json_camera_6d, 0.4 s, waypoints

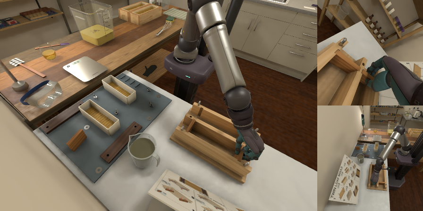R 317 185 584, -17 78 60, 80 47 -38, 7, tips 14 35 125, 24 57 125, 6 58 125, -10 43 56, -22 42 51. Base. Camera 625, 5 -65 -76
{"arm": {"position": [0.317, 0.185, 0.584], "rotation": [0.573, -0.415, 0.707, 0.801, 0.466, -0.375], "gripper": 0.007, "thumb": [0.014, 0.035, 0.125], "index": [0.024, 0.057, 0.125], "middle": [0.006, 0.058, 0.125], "ring": [-0.010, 0.043, 0.056], "little": [-0.022, 0.042, 0.051]}, "base": [0.000, 0.000, 0.000]}

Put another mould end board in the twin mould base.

{"arm": {"position": [0.317, 0.188, 0.588], "rotation": [0.573, -0.415, 0.707, 0.801, 0.466, -0.376], "gripper": 0.006, "thumb": [0.014, 0.034, 0.125], "index": [0.024, 0.058, 0.125], "middle": [0.006, 0.059, 0.125], "ring": [-0.011, 0.043, 0.056], "little": [-0.022, 0.042, 0.051]}, "base": [-0.001, 0.000, 0.000]}
